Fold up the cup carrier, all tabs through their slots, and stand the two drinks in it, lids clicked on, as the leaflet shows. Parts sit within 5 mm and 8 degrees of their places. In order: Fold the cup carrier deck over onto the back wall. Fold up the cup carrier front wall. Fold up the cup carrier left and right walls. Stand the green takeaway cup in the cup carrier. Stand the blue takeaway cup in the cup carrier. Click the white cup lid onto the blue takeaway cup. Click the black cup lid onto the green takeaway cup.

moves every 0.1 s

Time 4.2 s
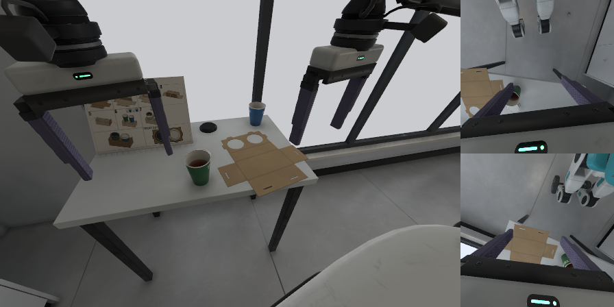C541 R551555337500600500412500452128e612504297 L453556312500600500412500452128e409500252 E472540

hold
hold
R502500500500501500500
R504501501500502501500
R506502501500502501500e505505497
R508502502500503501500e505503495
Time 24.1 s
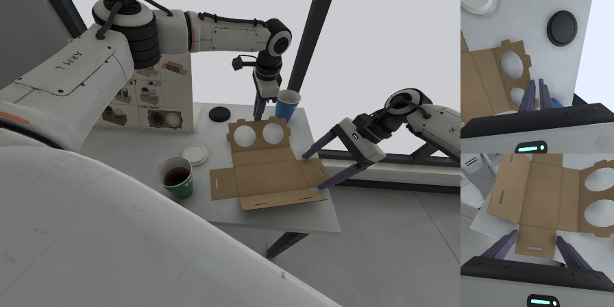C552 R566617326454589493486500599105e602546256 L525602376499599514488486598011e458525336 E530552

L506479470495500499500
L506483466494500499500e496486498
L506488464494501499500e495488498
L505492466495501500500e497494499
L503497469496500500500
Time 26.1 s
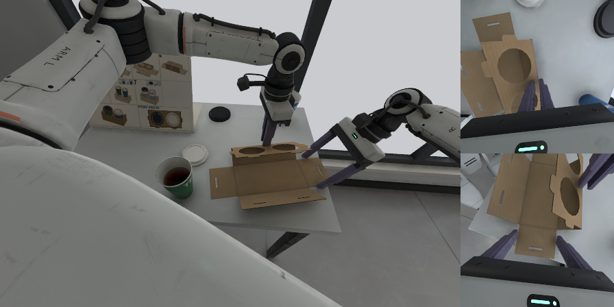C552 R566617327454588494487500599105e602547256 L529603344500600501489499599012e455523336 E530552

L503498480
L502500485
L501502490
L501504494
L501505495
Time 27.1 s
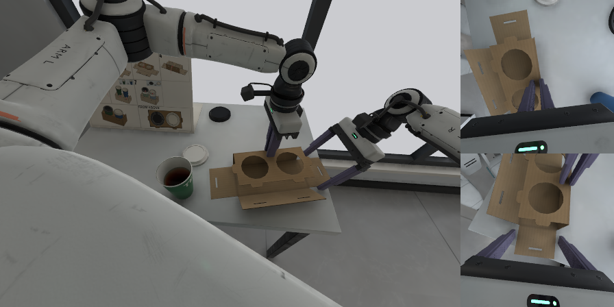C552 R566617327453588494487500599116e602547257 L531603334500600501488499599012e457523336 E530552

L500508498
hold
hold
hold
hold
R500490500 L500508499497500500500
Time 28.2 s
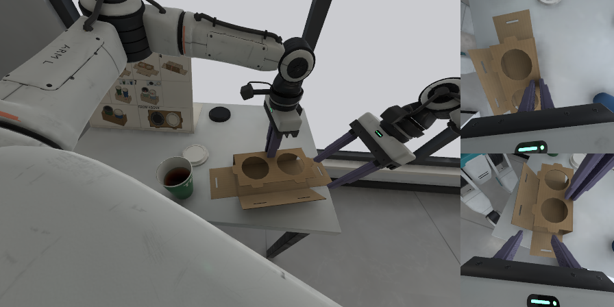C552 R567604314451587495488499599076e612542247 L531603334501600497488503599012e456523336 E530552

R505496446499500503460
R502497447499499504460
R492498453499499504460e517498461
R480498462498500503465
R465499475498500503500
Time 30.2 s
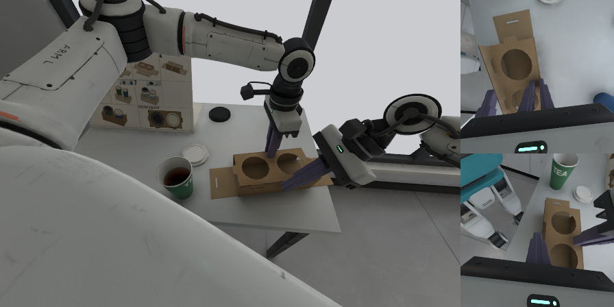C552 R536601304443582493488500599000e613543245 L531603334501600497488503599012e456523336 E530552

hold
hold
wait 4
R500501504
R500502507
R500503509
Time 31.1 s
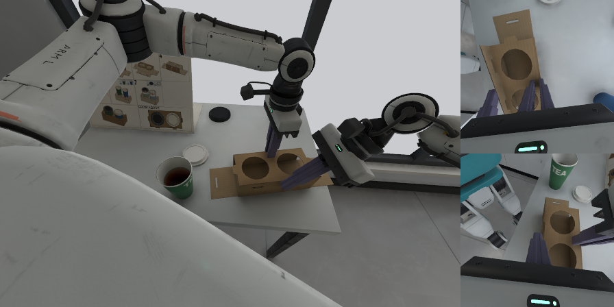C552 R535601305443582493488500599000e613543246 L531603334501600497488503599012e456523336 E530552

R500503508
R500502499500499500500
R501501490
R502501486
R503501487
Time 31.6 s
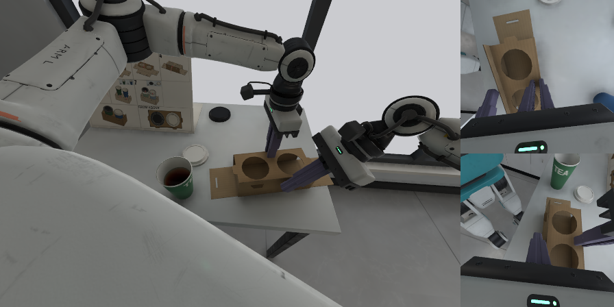C552 R536601303443582493487499599000e614543244 L531603334501600497488503599012e456523336 E530552

R501500492
hold
hold
hold
R509502500501494499500 L500498500
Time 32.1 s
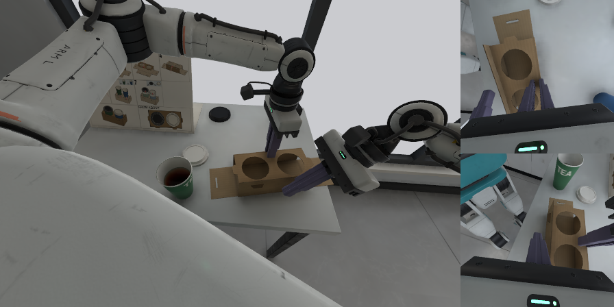C552 R536601300444582493486499599000e615543242 L531603334501600497488503599012e456523336 E530552

R518504499504488497500 L499489500500500500488
R525505498507481495500 L497479499500498499500
R531506498509476493500 L491477495501494500500
R535507500509473492500 L480485490502485502500
R536508503510471492500 L468494484502477504500e478486498
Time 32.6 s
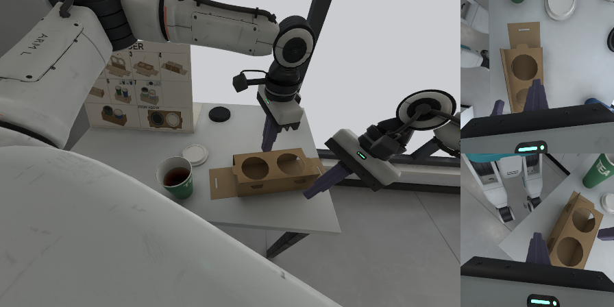C552 R550604300456588485451490587000e614542243 L526594331501600499477501597000e451518336 E530552

R536508507510471491500e497491506 L459499480502471504500e473486497
R535507510510471491500e496489507 L455500477502469504500
R533506513511471491500 L454500476502468505500
R532507516511471492500 L454500476502468505500
R531507519511470492500 L455501477503468505500
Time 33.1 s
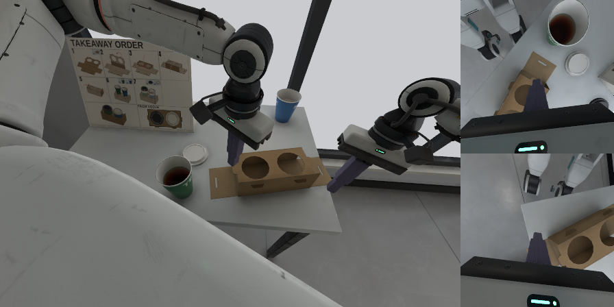C552 R569607306479597486411487545000e612538246 L502593318493600502427494568000e435512333 E530552

R529507522510471491500 L458505478502468506500e480493495
R526506525510472491500 L464511481502468506500e485499498
R524506525510474492500 L470518484502467505500e490504499
R519505521508479494500 L477527488502468505500
R513503516506485496500 L485531491503470505500
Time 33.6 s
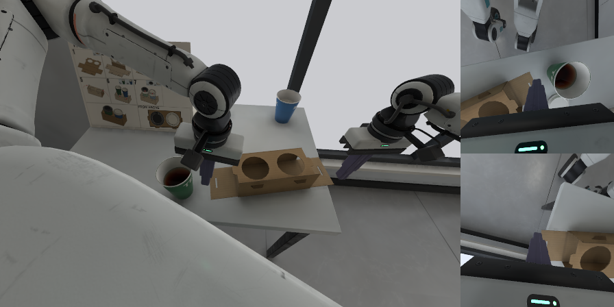C552 R583611318497600497400497495000e610537250 L484602309483599500402483513000e427513332 E530552

R507502509503492497500 L492528495502477503500
L496520498501484502500
L498511499
L500503500500498500500
hold
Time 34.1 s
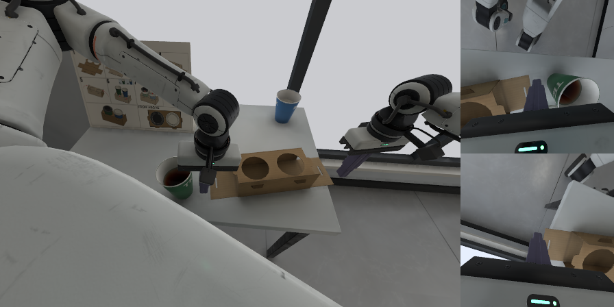C552 R585611321500600500401500487000e609537250 L481611307480598497403480488000e429517334 E530552

hold
hold
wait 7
R497508499 L501508499
R496516498 L501515499501500501500
R496519499500499501500 L501516500
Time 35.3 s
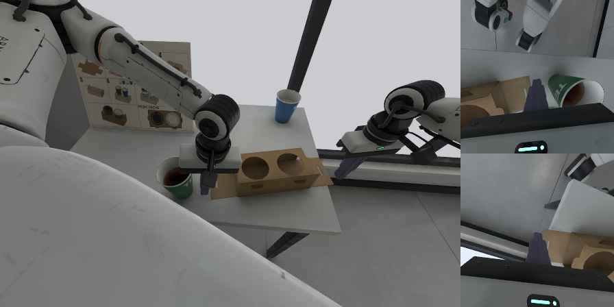C552 R584615320500600500401500488000e609539250 L481614307479598498403479487000e431519335 E530552

R497516500 L503514500
R495510499 L505508500
R494503499 L506503501
R495500500 L506502501
R498499500 L506501501
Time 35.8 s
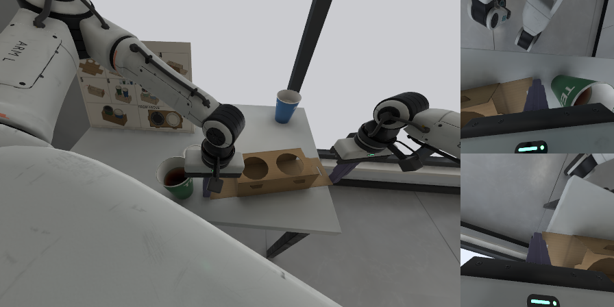C552 R582619320500600500401500487000e609541251 L482618307477597498403477488000e435521336 E530552

R499495500 L506497501
R498490500 L506493501500500497500
R495486500 L506486501500500497500e495490497
R493483499 L507482501501500496500
R491481499500500501500 L509482501501500495500
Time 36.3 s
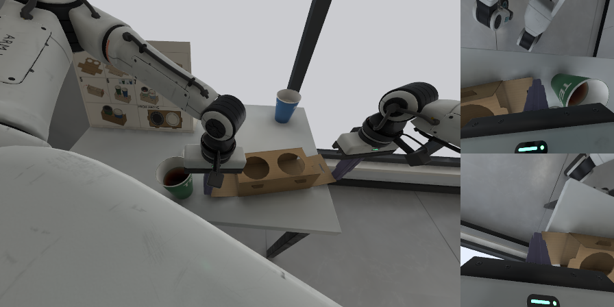C552 R581613320500600500401500487000e609538250 L484612307480598498403480487000e433517335 E530552

R490483499 L509484502501500495500
R499494500 L500495501500500499500
R509507501 L491508499499500503500
R512515501 L489515499499500504500
R508516501 L492516499
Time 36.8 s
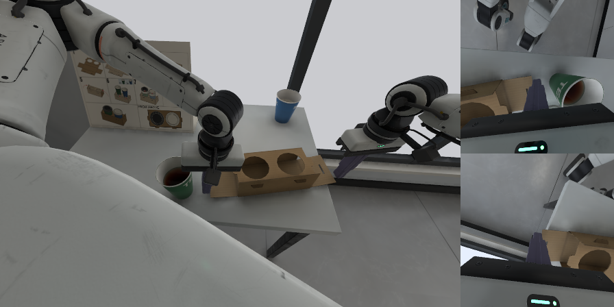C552 R583613320499600500401499487000e609538250 L482612307479598497403479487000e432518335 E530552

R504511500 L496511499
hold
hold
hold
hold
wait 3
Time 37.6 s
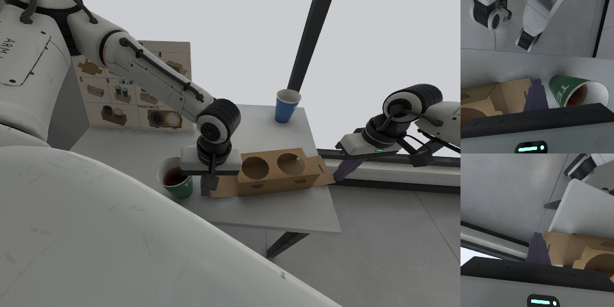C552 R584615320499600500401499487000e610539250 L481615307479598497403479487000e432519335 E530552

L500504501
R499500500 L500508501501501500500
R495502499 L503507501501501499500
R490502498500501500500 L505502501500500498500
R489492498 L504500501
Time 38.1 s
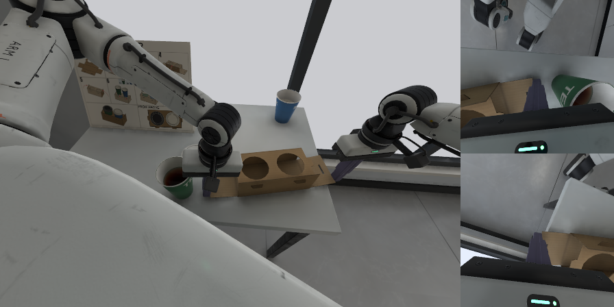C552 R582615319500600500401500488000e609540250 L482617308480598498403480488000e432521335 E530552

R489482499500500500500
R484477498
R480478498
R477483497
R476488497
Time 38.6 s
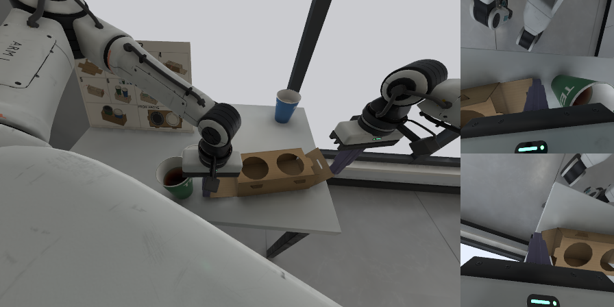C552 R574604319501600501401501488000e608534252 L482617308480598498403480488000e432521336 E530552

R476495497
R479500498
R483501498
R485501498
R487501498
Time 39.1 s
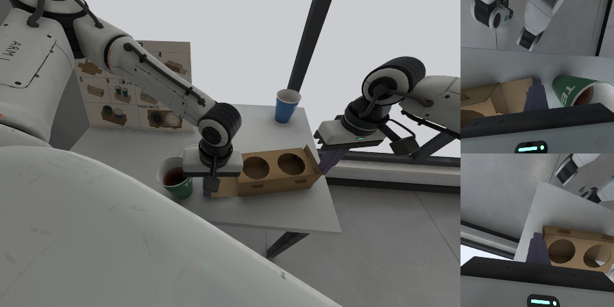C552 R564603317500600500401500488000e606534254 L483617308481598498403480488000e432521335 E530552

R489501499 L501498500
L505488501500500497500
R495501499 L512476502501500494500e493486495
L518473503501500493500
L521477503501500493500
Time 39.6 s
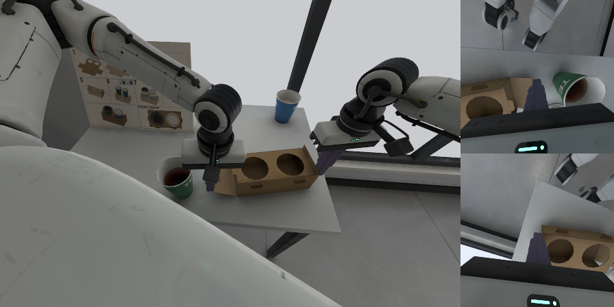C552 R563603317501600501401501488000e605534255 L487608308487599499402487488000e430516334 E530552

L523483503501500492500
L524488503501500492500
L523495503501500493500
L520500503501500494500
L517501502
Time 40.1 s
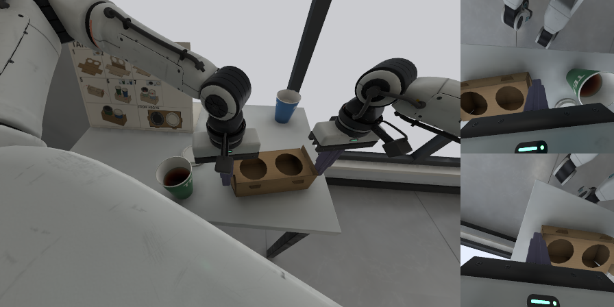C552 R562604317500600500401500488000e605534255 L498603309498600501401499487000e431515334 E530552

R500500500 L515501502500500498500
L513501502
R501500500 L510500501
R504500501 L502500501
R509500502 L494500500
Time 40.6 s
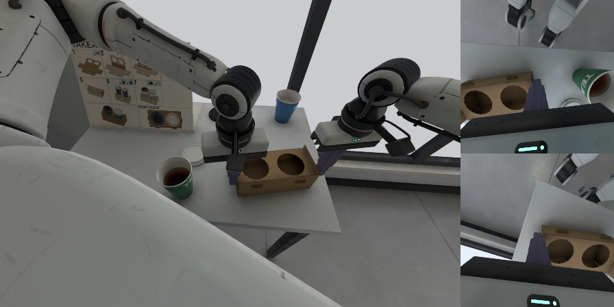C552 R563604317500600500401500488000e605534255 L502604310499600500401499487000e435515334 E530552

R513499502 L487500498
R514499501 L487500498e487498497
L492500499
R503500500
L499500500
hold
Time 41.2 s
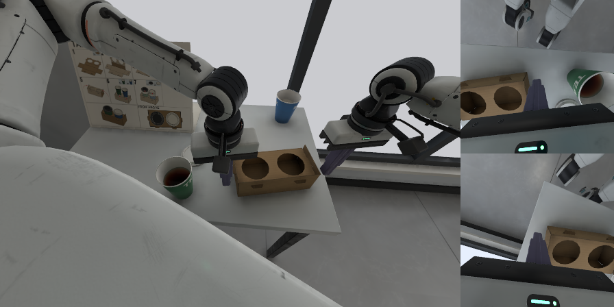C552 R568603318500600500401500488000e607534253 L497604309500600500401500487000e430514333 E530552

hold
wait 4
R508497497502501501500 L500491499498500499500
R517494492504502503500 L499480499496500499500
R529489486507503505500 L496467498492500499500
R537486481510503506500 L491459497489501499540
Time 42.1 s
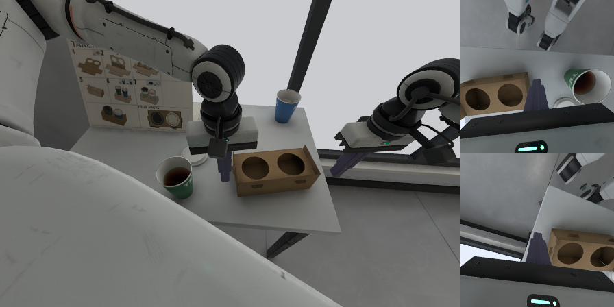C552 R575601314496600507401496490000e614534244 L496595309501600494401500487000e424513332 E530552

R541484479511504506500 L479461498487501499540
R540485480510504506500 L466470499487500499540
R531489484507503505500 L456481500487500499540
R521492489505502504500 L452490500488500499540
R510496495 L454496500489500499540
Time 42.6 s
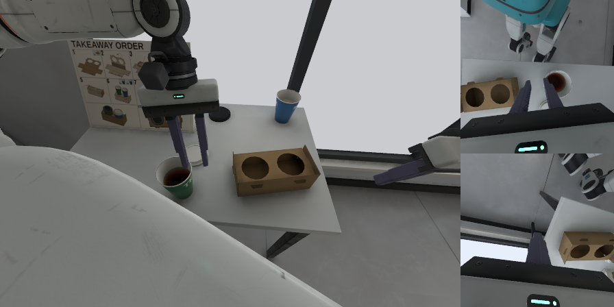C552 R594593305487596524401487495000e626535217 L478581308505596471401501488041e400520321 E530552

L459500500490501500540
L472507500492501500540
L485512499494500501535
R501500500 L494509499496500501500
hold
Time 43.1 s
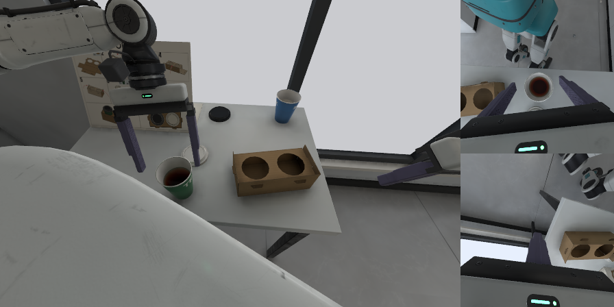C552 R594593305486596524401487495000e626535217 L465583308506590458401501488116e390528314 E530552

hold
hold
hold
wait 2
L501512500
L501523500501500501500e501500501
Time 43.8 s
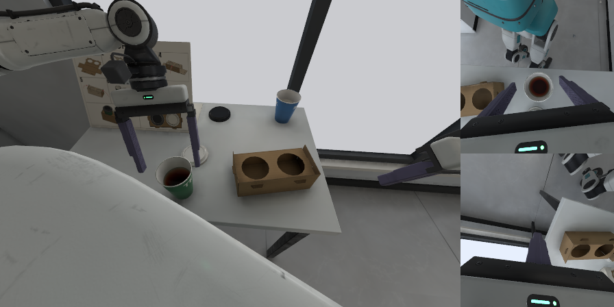C552 R595593305486596524401487495000e626535217 L465586308505591458401500488116e390528314 E530552

Re500497500 L500525500
L500521500
L500514500
L500506500500500500467
L500502500
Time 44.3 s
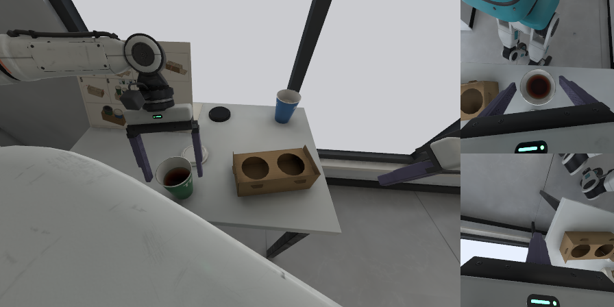C552 R595593305486596524401487495000e626534217 L465595308504591458401500489116e390529314 E530552

L500501500
L500501500
hold
hold
hold
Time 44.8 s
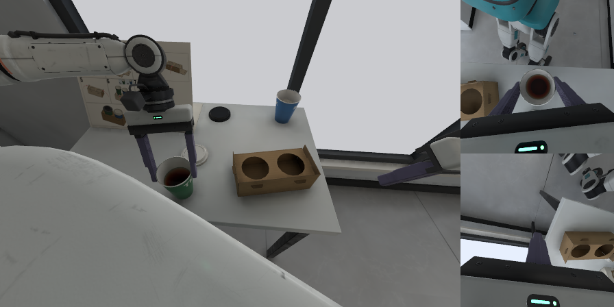C552 R595593305486596524401487495000e626534217 L465595308504591458401500489087e390529314 E530552

L500500500500500500496
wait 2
L500494500
L500487500
L501475500
L502465500
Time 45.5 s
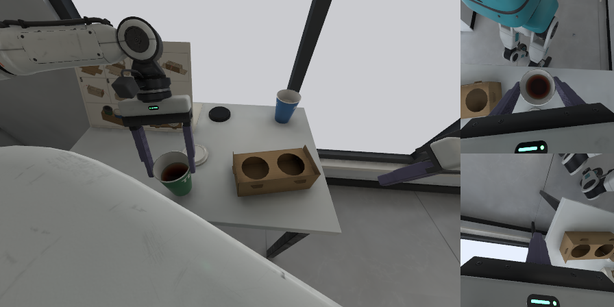C552 R595593305486596524401487495000e626534217 L465590308504591458401500488086e390528314 E530552

L507464502
L514469503
L526477505
L538483507e533478522
L547487508e540476523
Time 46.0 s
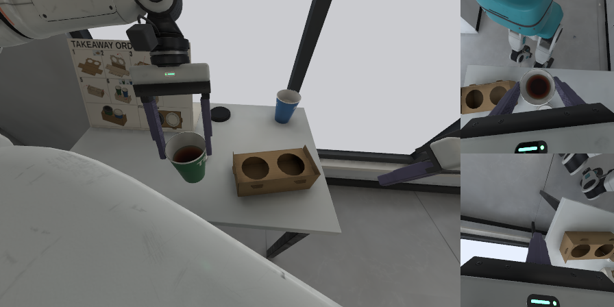C552 R595593305487596524401487495000e626534217 L476575310504591458401499489086e401520322 E530552

L552488509e546478522
L553489510e549482519
L553489510e549485515
L552489510e549487511
L549491509
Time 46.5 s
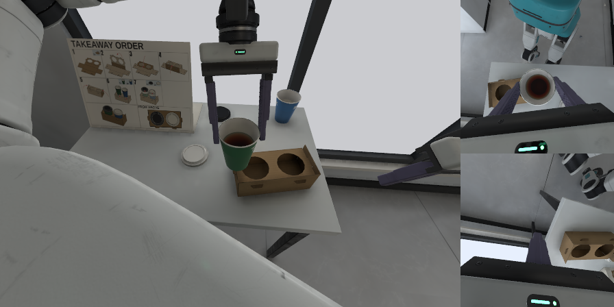C552 R595593305487596524401487495000e626534217 L505568315504591458401499489086e429509331 E530552

L540496508
L528502506
L515508504
L507510502
L502506501
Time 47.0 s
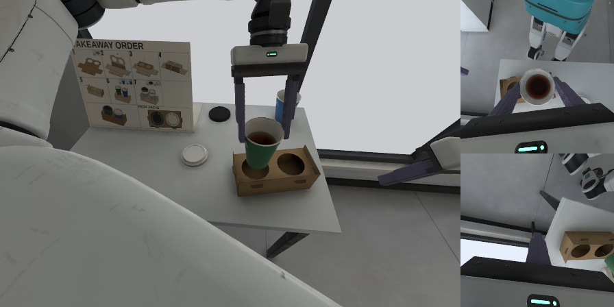C552 R595593305486596524401487495000e626534217 L519570318504591458401499489086e442510333 E530552

hold
hold
hold
hold
hold
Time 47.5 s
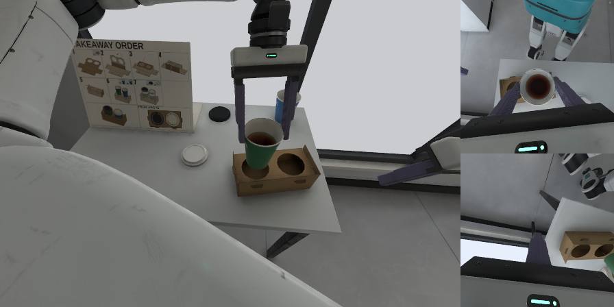C552 R595593305486596524401487495000e626534217 L519571318504591458401500489086e442510334 E530552

hold
hold
hold
hold
hold
L500506500
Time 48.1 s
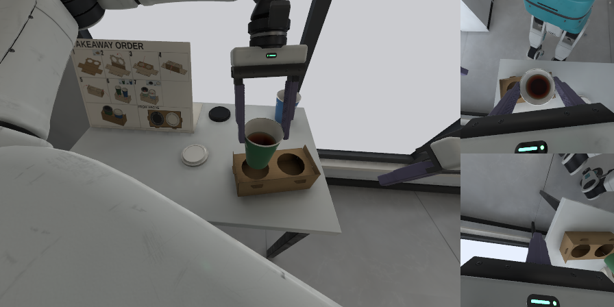C552 R595593305486596524401487495000e626534217 L519571318504591458401500488086e442510334 E530552

L500514499
L499523499
L500530500499499499500e498510503
L500533500
L500531500
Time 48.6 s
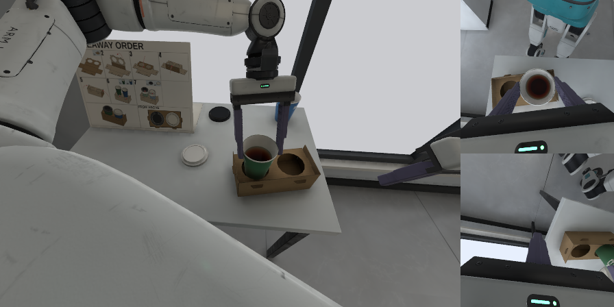C552 R595593305486596524401487495000e626534217 L519584318505590457401500488086e441515335 E530552

L500525500
L500518500
L500512500
L500508500
L500505500
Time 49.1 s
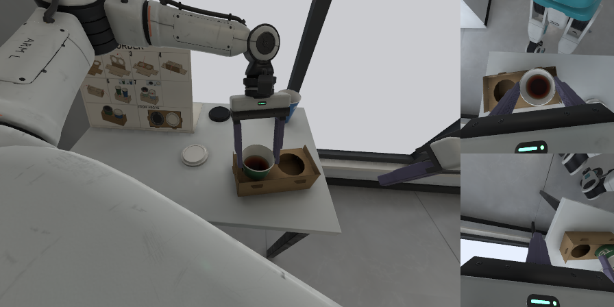C552 R595593305486596524401487495000e626534217 L519594318505590458401500488086e442520336 E530552

L500504500500500500520
hold
hold
hold
hold
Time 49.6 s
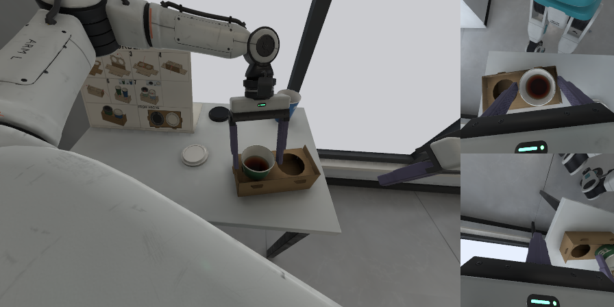C552 R595593305486596524401487495000e626534217 L519595318505590458401500488106e442520336 E530552

hold
hold
hold
L500490500
L500480501500500500510
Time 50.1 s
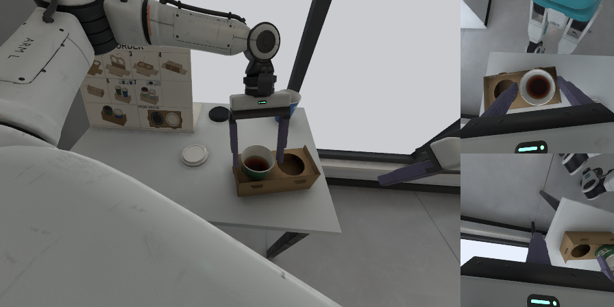C552 R595593305486596524401487495000e626534217 L519592318506590458401500488106e442520336 E530552

L503477506502502499500
L507480514505505498500
L514488529510511496500e515490498
L520497542515516494500e520492498
L523500549517518493500e521495498
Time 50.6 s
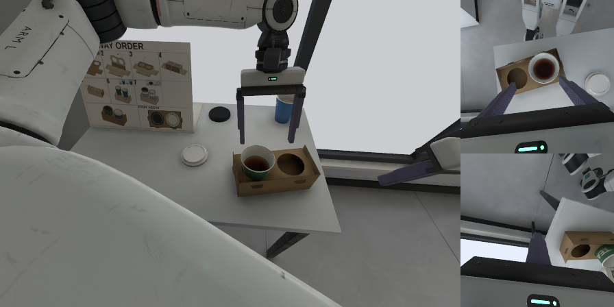C552 R595593305486596524401487495000e626534217 L526585333506596473401508508116e447515335 E530552

L525501551518518492500e519497498
L526501552519519492500e517499498
L526500553519519492500e514501498
L526499553519519492500e513503499
L527499552520519491500e511505500
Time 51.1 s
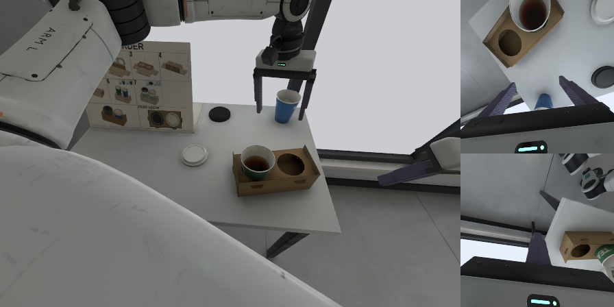C552 R595593305487596524401487495000e626534217 L540585361516599503412513546116e457515334 E530552

L527499552520518491500e510506500
L527499552519518492500e510510500
L527498551519519492500e510512501
L527498548519518492500e509514501
L521498539515514493500e507511500
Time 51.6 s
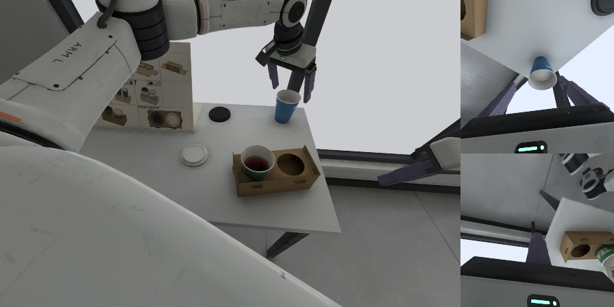C552 R595593305487596524401487495000e626534217 L553584386534591525433505574116e464521334 E530552

L515499526510510495500
L508499514506505497500
hold
hold
hold
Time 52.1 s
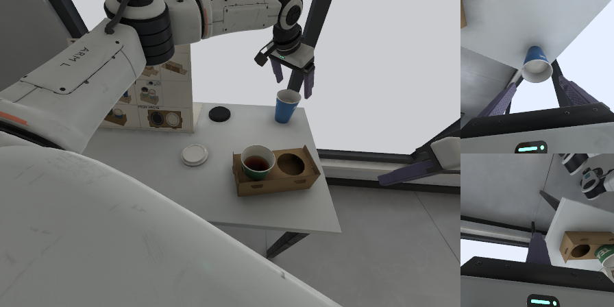C552 R595593305486596524401487495000e626534217 L557583393540587530440500580116e466523334 E530552

hold
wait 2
L501512502
L501523503
L501527502
L500521501
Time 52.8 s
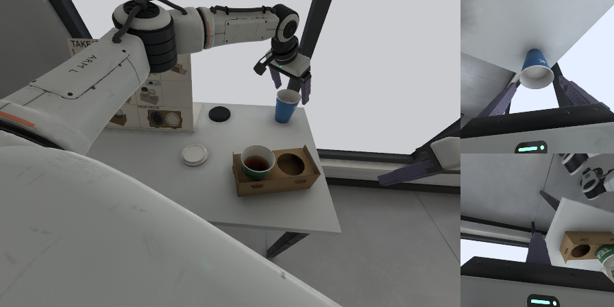C552 R595593305486596524401487495000e626534217 L557591394540587530440500580116e466527335 E530552

L500513500
L500507500500500500467
hold
L500501500
hold
